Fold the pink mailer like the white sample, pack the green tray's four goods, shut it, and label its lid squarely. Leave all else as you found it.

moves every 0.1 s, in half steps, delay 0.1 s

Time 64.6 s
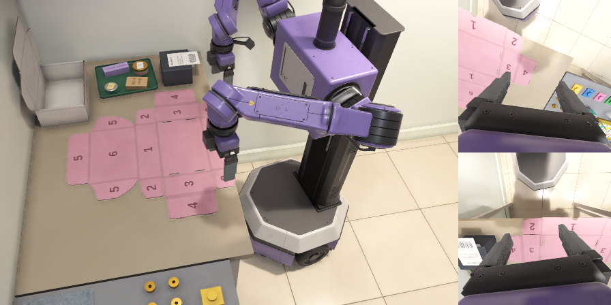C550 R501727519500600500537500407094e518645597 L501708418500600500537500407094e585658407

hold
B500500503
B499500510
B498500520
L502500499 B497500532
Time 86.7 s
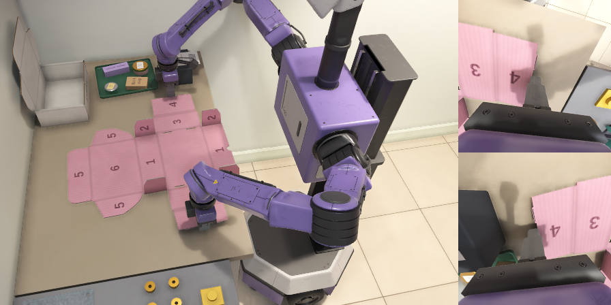C550 R456753532500600501525501403000e516677587 L490753399501600499525499403000e555669356

R510442467e503478490 L493442533
R501486494e504500502 L499484506
R493532526e505522516 L506532472
R488570543e503540523 L511570456
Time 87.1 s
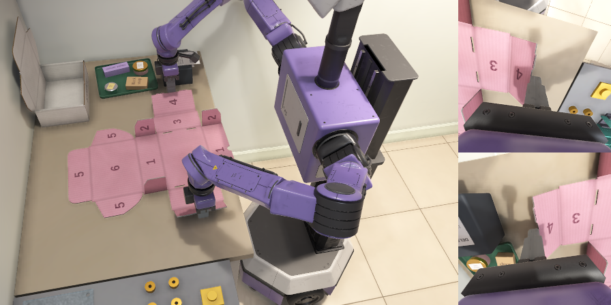C550 R457750532500600500525500403000e517675587 L490750400500600500525499403000e556668357

R491580537e496540518 L509582463
R497562515e493524508 L504562486
R502530493e490506497 L497530510
R505486481e495490491 L496486521
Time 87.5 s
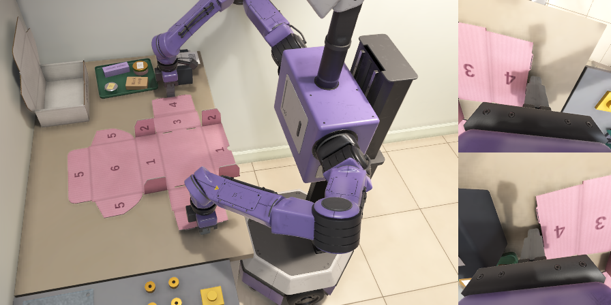C550 R456759534500600500525500403000e516680589 L491759398501600500525500403000e556673354

R507450477e503478490 L495452522
R508424465e506464485 L492424532
R513410449e503456478 L488410550
R519408427e496446462 L483406572
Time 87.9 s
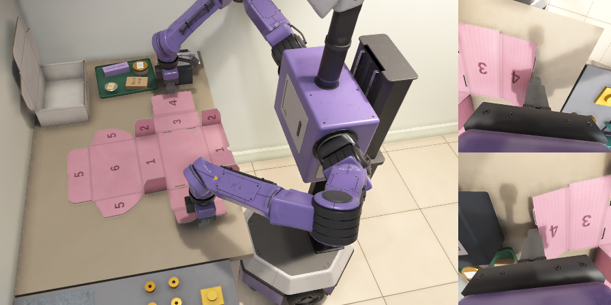C550 R457749529500600500525500403000e516675586 L490749402500600500525500403000e555668357

R523414410e489442450 L478412591
R528432394e482440438 L475430607
R529450388e477446432 L472450614
R527474389e474456429 L473474611
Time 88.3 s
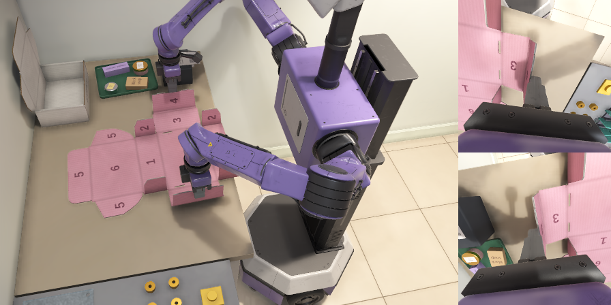C550 R461736513500600500525500403000e514665577 L486736418501600499525499403000e548659368

R526492398e474468431 L475492604
R522506414e474480441 L480506587
R516512434 L483512569
R511512459 L489512541
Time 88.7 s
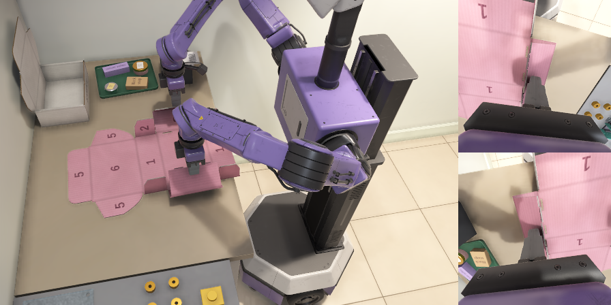C550 R465736498500600500525500403000e509660566 L482736434501600499525499403000e540656379

hold
hold
hold
hold
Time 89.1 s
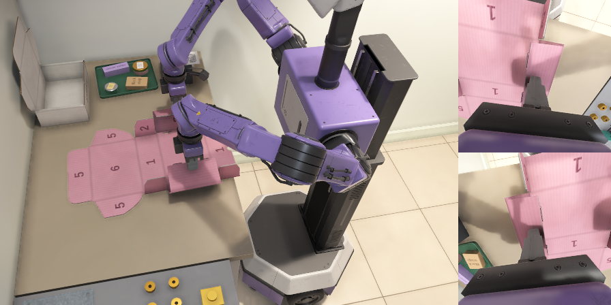C550 R466737495500600500525500403000e509660564 L481737436500600500525500403000e539657381

R502466509500494500500 L505466483500504500500
R509440511500486503500 L501438469498512501500
R539444492499466506500e525490521 L470438468498532501500e508506484
R580476462499448508500e516494513 L433468476498552501500e468530498
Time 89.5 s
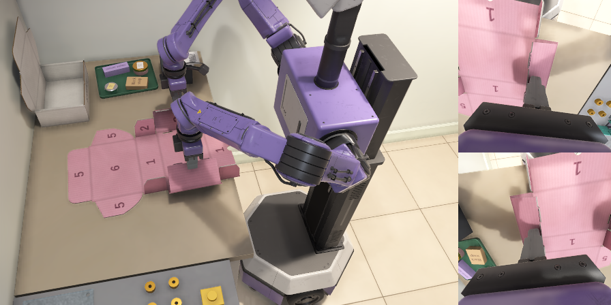C550 R468730496499600499532500405000e512658567 L480729433500600500518500402000e542655379

R604506441499436511500e505498503 L399498485498568501500e436550512
R609520432499432511500e499494493 L385512489497574502500e427556524
R614524428497430510500 L391516491497576502500e431558526
R617526426497426510500 L405516493495576504500e439558525
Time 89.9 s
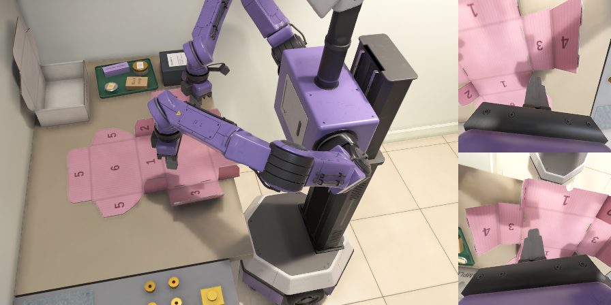C550 R488732484492600497569503428000e512658566 L461730430499600498472498404000e530664382

R612532422496424511500 L419520490497574505500
R605538420497420512500 L429526490497574505500
R601544418497420512500e467500429 L436528490498574504500
R600546416497418512500e463504417 L441530490497576502500
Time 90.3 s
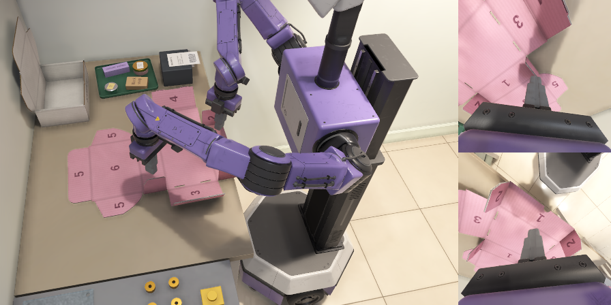C550 R504737473488599492591508460000e508656557 L450734429497600498439496421000e522673385

R597546413496418511500e461510406 L446532489497576502500
R589548407496420511500e463514392 L450540491495576504500
R565550392496428511500e463524379 L461560490497574505500
R540548387496440508500e466534379 L474574490498568504500
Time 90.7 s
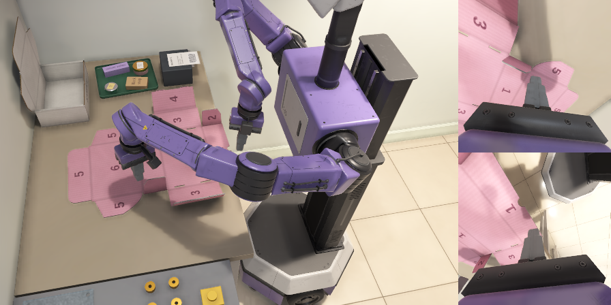C550 R519745457486598484599515505000e502658539 L442740428495600498411494455000e517682387

R519534414497460505500 L485562491500548503500
R507518451 L493534495498526501500
hold
hold
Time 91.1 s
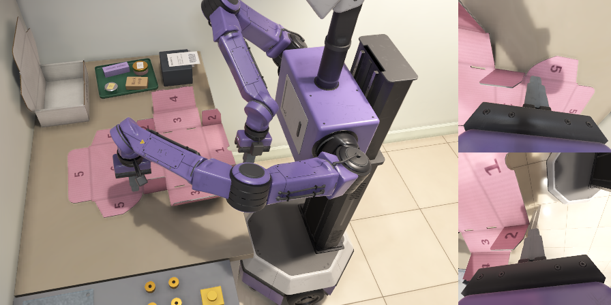C550 R521750446487597481596517522000e499661528 L440748426493600498403493476000e516688386

hold
R486500496 L514500502
R474500493 L528500506
R469490494499500506500 L535490508500500503500
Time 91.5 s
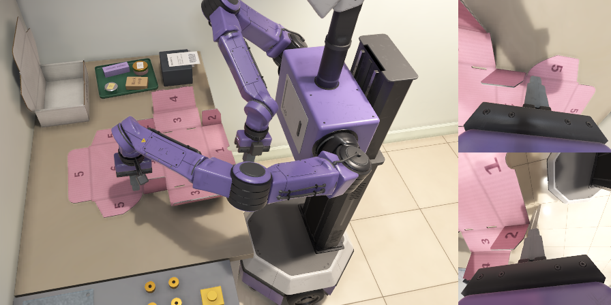C550 R519750446487597481596517522000e499662528 L442748427493600498403493476000e517687385

R472480494497502510500 L533480510
R471470492495502517500 L529472508499500506500
R464466490495504522500 L533472510499500506500
R453466489494504525500e517478502 L539472510498500507500e523480474
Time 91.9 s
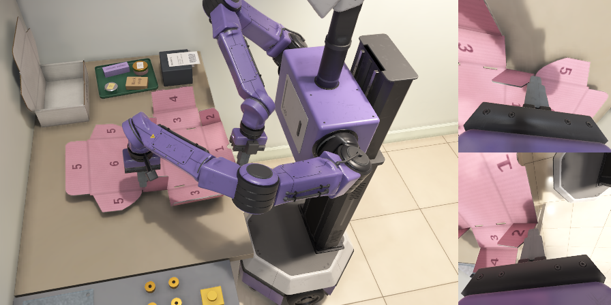C550 R515746445480596479595524520000e501659529 L447744428490599497404489476000e520683381

R446468487494504525500e516482500 L544474511498500507500
R436476484493504526500e513486497 L551476513498500507500
R432484482494504528500e514488492 L554482513498500507500
R431494483492506529500e510492484 L558488515499500508500
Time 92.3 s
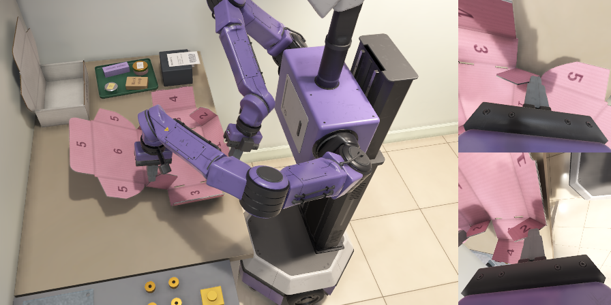C550 R504741442464590476590540517000e503656529 L455739430484599496405483476000e525679376

R431504483492506529500e507496479 L558496515499500508500
R435514485494504528500e503498475 L551502513499500506500
R442522487496504524500e502504473 L543506512498500504500
R458524492e500506477 L529508508
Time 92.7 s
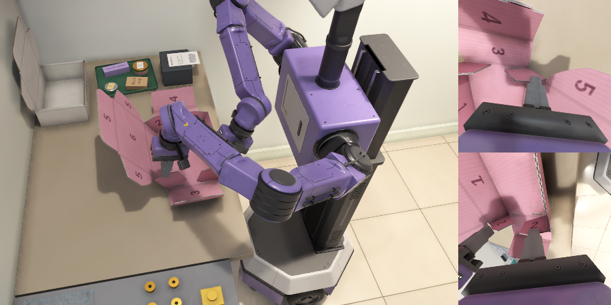C550 R495741439451583473584553513000e504655526 L463739432479598495405478476000e529676372

R479520499499502506510 L519508505498500501500
R516492518505498491506 L512506503
R551470542510496474505 L514508504500500500500
R546462578516496465500e496500595 L514508504501500502500
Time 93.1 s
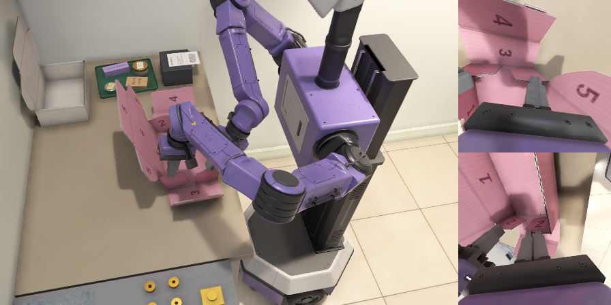C550 R496739441452584474584552513004e505655528 L466739433478597494406477476000e530675371

R523462609518496465517e489514625 L517512505500500503500
R503476633521496465500e489530638 L518516506
R491484640521496465504e498538639 L519520505498500501500
R479490639521496465500e506544633 L517522505498500501500
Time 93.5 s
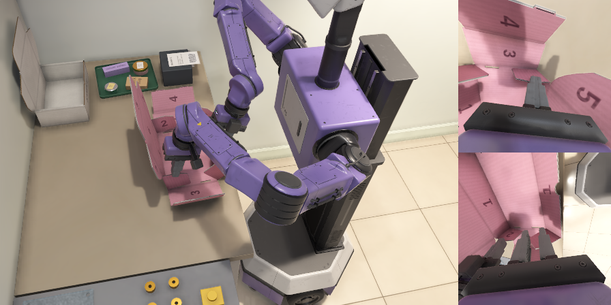C550 R498734461470594483592533520025e504658550 L469741434476597494406475476000e531675370

R467496636520496467500e513550623 L515522503500500503500
R454502633519498470500e517554609
R445508630518498471500e522554595
R441510628519500472500e523552584 L496510498
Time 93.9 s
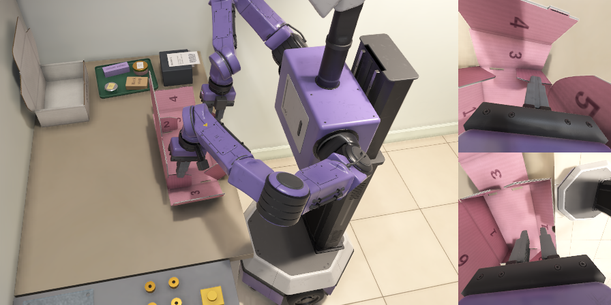C550 R490733486490599493596511524025e506667570 L472742435475597494407474476000e532675369

R444510620517500474500
R461506587514500482500
hold
hold
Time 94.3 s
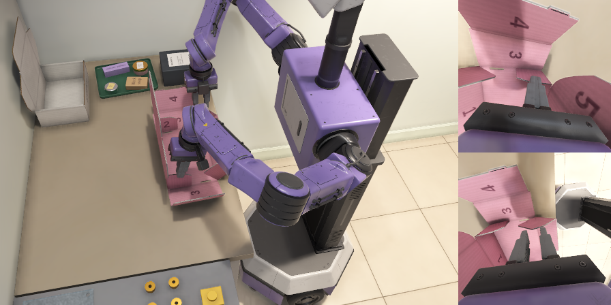C550 R484734500500600499597500525025e510673579 L472742435475597494407474476000e532675369

R498502501502500499500
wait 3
R497500500
hold
R494500499
hold
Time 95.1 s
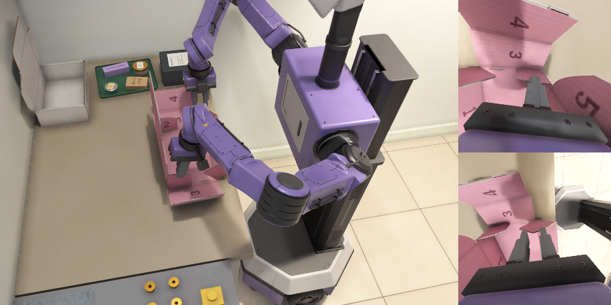C550 R484734500500600500597500525025e510673579 L472742435475597494406474476000e532675369

hold
hold
hold
R493512498
R486524496
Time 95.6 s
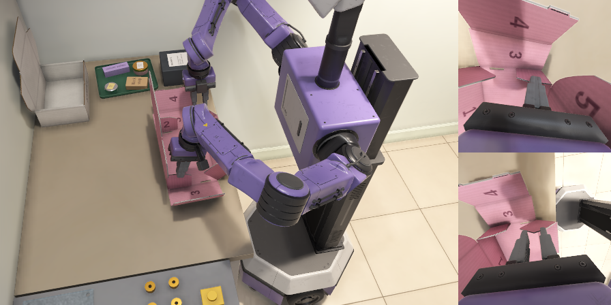C550 R484734500500600500597500525025e509673579 L472742435475597494406474476000e532675369

R468526492
R449520487
R436516484
R431524483e468512469
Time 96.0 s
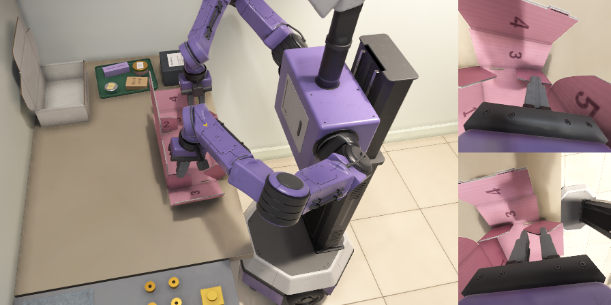C550 R477738498500600500597500525025e506674576 L472742435475597494407474476000e532675370

R432532485e466518470
R438536486e469522474
R456536489
R474534493 L496504495
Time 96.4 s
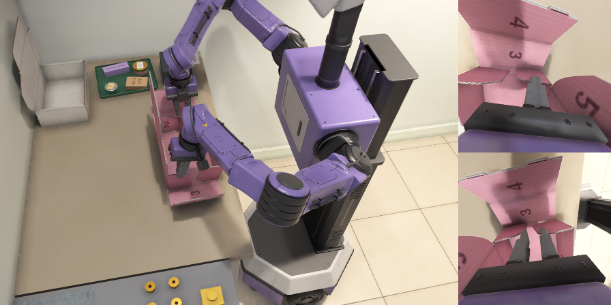C550 R468742496501600500597499525024e501676571 L472742435475597494406474476000e532675369

L506476482499496498500
R497516500 L516444465502488499500
L531434442505464496500
L541446429511440494500e564470462
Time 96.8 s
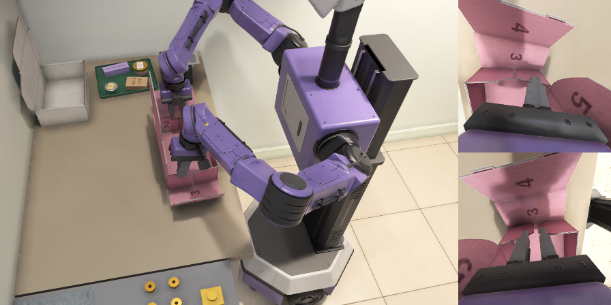C550 R465744495500600500597500524023e500677570 L473737431475597493407474472000e537672367

L546470420511422491500e564478462
L545484418513414490500e563486463
L542494418513412490500e560492466
L538500419513412490500
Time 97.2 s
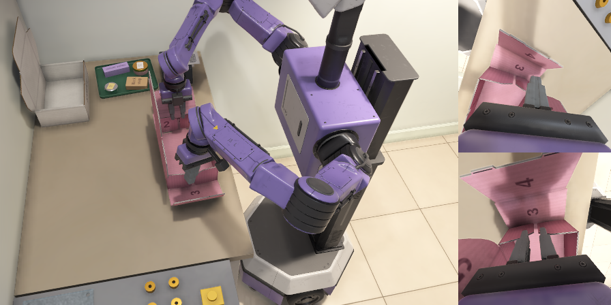C550 R465744495500600500597500525023e500677570 L482731417484598491431482430000e548669360

L533508423513412490500
L528518429514412489500
L520540448515414490500e530510479
L514562469514414492500e510514487
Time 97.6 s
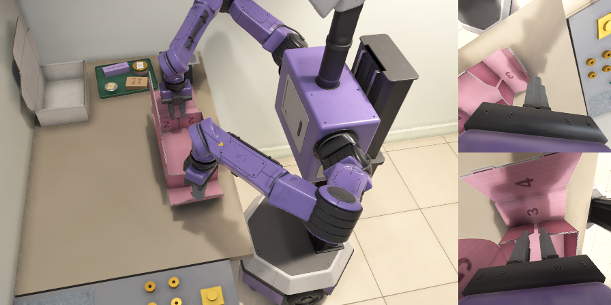C550 R465744495500600500597501525023e500677570 L488734405493600494475492404000e556669356

L507586489513414490500e489516496
L501594502511418491500e478514502
L499570506508442494500
L498538504
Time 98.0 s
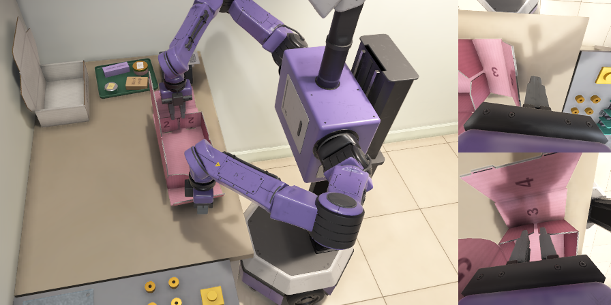C550 R465744495500600500597500525023e500677570 L489747403499600499517499401000e554672355

hold
hold
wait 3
L496500501
L493502501
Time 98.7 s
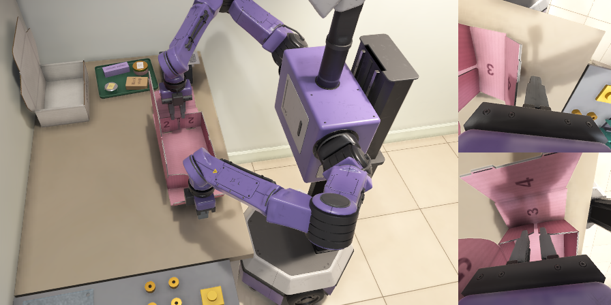C550 R465744495500600500597501525023e500677570 L489749404500600500524500403000e554672355

hold
hold
hold
hold
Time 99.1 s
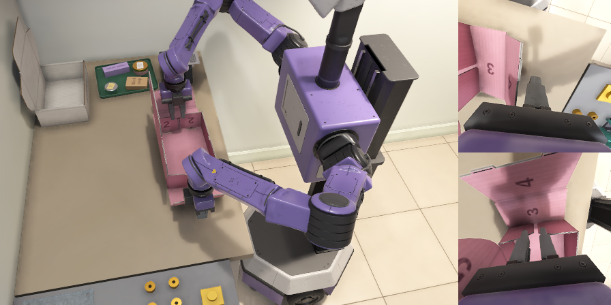C550 R465744495500600500597501525023e500677570 L489749404500600500524500403000e553672355

L489494534
L480486569
L475480588e447470552
L477476584
L481472566
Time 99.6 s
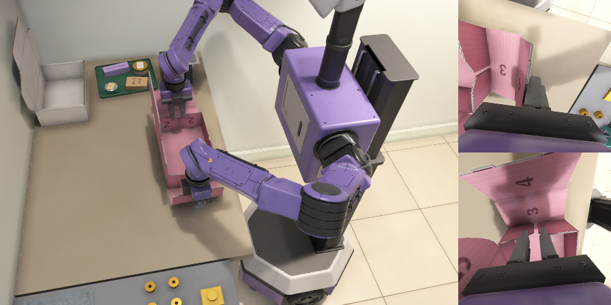C550 R465744495500600500597501525023e500677570 L486746416500600499524499403000e546667363

L485466552
L484464548
L484466551
L484474554e478486533
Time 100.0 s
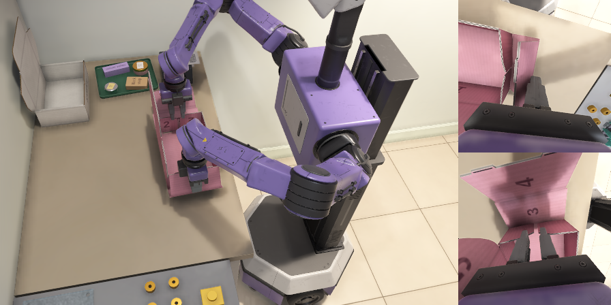C550 R465744495499600500597501525023e500677570 L484741423500600499524499403000e542663370

L485480552502500499510
L486490547
L486496544502500499540
L486502547
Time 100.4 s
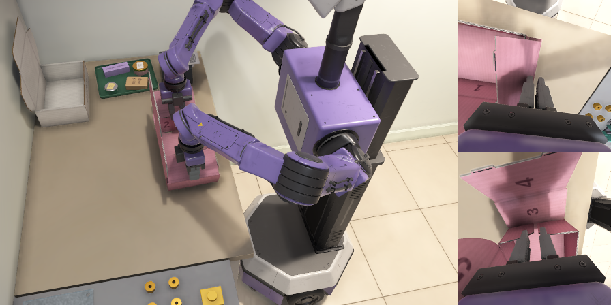C550 R465744495500600500597501525023e500677570 L482738432501600500525500403024e538661375

L486508547501500502527
L488524540
L490542526e474516515
L492552516e475522510
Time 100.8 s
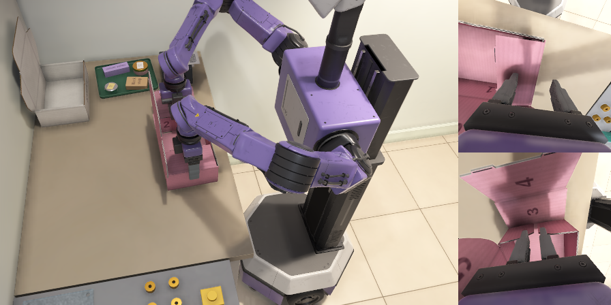C550 R465744495499600500597501525023e500677570 L480739439500600500525500403066e534661380

L494556512500500500490e475524507
L496558508
L498562504500500500492
L499564498
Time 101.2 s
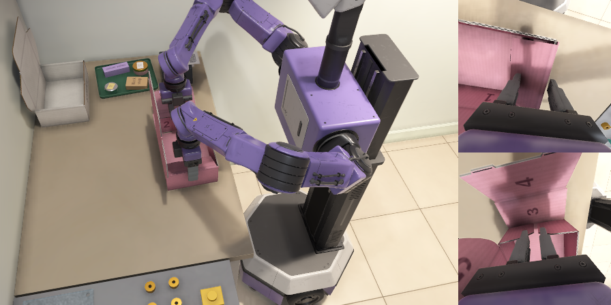C550 R465744495500600500597501525023e500677570 L479750441500600500525500403050e530665381

L498560494499500498496
L498546491
L500528490499500498496
L502514486500500500500e503508485
